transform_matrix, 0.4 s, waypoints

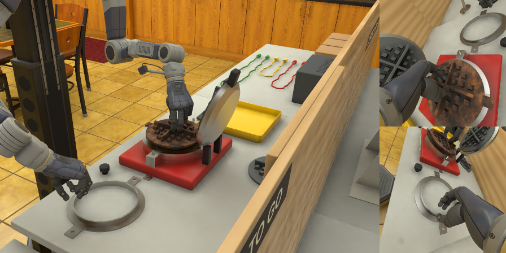R 423 -399 870, 0 0 -100, 50 87 0, 16, tips 15 31 124, 24 62 125, 6 62 125, -10 40 66, -22 39 60. L 495 -4 913, 0 0 -100, -70 71 0, 18, tips 15 -31 123, 23 -63 125, 6 -65 125, -10 -41 57, -21 -41 52. Base. Camera 1046 -929 1484, -42 78 -47, 87 48 3
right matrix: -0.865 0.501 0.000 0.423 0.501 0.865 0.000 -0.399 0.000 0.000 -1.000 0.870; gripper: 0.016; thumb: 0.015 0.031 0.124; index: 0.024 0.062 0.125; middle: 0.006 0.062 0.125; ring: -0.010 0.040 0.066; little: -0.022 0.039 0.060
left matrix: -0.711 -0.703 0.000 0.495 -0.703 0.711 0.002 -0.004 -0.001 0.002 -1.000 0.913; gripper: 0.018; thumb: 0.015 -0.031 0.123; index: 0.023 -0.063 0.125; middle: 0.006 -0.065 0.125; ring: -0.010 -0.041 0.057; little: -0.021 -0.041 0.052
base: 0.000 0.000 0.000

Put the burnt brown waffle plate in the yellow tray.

right matrix: -0.867 0.499 0.005 0.422 0.499 0.867 0.001 -0.399 -0.004 0.003 -1.000 0.869; little: -0.021 0.039 0.060
left matrix: -0.711 -0.703 0.000 0.477 -0.703 0.711 0.003 0.029 -0.002 0.002 -1.000 0.937; gripper: 0.003; thumb: 0.019 -0.061 0.110; index: 0.021 -0.047 0.119; middle: 0.005 -0.051 0.119; ring: -0.010 -0.042 0.057; little: -0.022 -0.042 0.051
